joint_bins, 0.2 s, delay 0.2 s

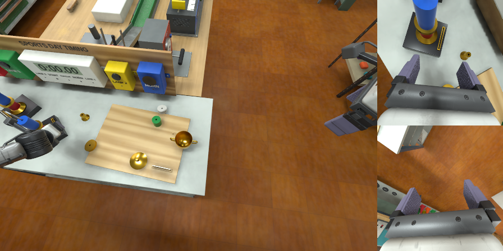R joints 95 67 -77 118 -81 100 3, 441 -329 1294, 6 6 -100, 75 -66 1, 94. L joints 57 84 -96 107 19 -56 -66, 419 595 991, 47 51 -72, 78 -63 6, 82. Torso joints 499. Base. Camera 220 6 1626, 42 4 -91, 10 -99 0

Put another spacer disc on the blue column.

128 128 128 128 128 128 128 255 124 120 128 128 143 140 122 222 128 128 128 128
